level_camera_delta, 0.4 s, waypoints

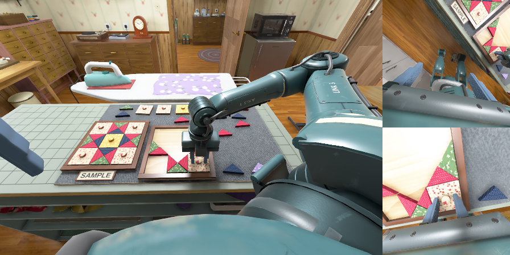R 27 423 288, 0 100 -1, 100 0 1, 33. L -224 134 52, 0 100 0, 82 0 58, 110. Base. Head -35 43. Camera 466, 0 68 73, 100 0 0

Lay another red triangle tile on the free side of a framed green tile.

R516480516501513501515 E501500
